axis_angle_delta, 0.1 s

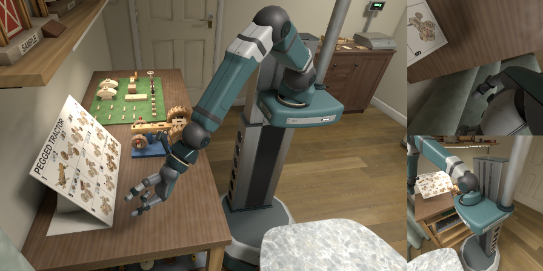R 444 -619 1037, 46 -88 -8, 7 13 -99, 22, tips 15 25 124, 21 89 125, 6 34 76. Base. Camera 873 -536 1560, -79 17 -59, 18 98 4

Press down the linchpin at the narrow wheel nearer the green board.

position: 0.0 0.0 0.0; rotation: 0.29 -0.66 0.70 0.1; gripper: 2.1; thumb: 0.0 0.1 0.0; index: 0.0 0.0 0.0; middle: -0.1 0.0 -0.1
base: -2.8 0.0 0.0
